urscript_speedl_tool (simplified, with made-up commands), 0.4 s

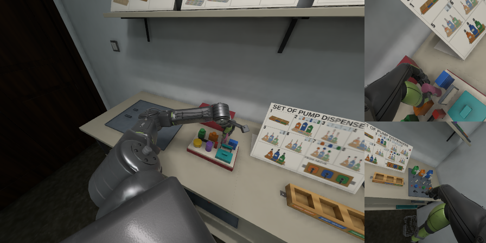R 442 125 -202, -1 100 -1, 85 1 53, 96, tips 15 -12 123, 21 106 124, 4 106 125, -13 107 122, -28 104 102. L 235 481 451, -1 100 2, -73 1 -68, 17, tips 15 -32 124, 23 -64 125, 5 -64 125, -10 -43 56, -22 -42 51. Base. Head 58 40. Camera 588, 0 65 76, 100 0 0

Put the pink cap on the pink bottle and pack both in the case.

right: speedl(in_tool([0.000, 0.000, 0.000, 0.00, 0.00, 0.00]), a=5)
right: rq_move(0)
right: set_thumb([0.000, 0.000, 0.000])
right: set_index([0.000, 0.000, 0.000])
right: set_middle([0.000, 0.000, 0.000])
right: set_ring([0.000, 0.000, 0.000])
right: set_little([0.000, 0.000, 0.000])
left: speedl(in_tool([0.001, 0.000, 0.034, 0.00, 0.00, 0.00]), a=5)
left: rq_move(250)
left: set_thumb([-0.004, 0.002, 0.000])
left: set_index([0.000, 0.000, 0.000])
left: set_middle([0.000, 0.000, 0.000])
left: set_ring([0.000, 0.000, 0.000])
left: set_little([0.000, 0.000, 0.000])
set_base([0.000, 0.000, 0.000])
set_head([0.00, 0.00])
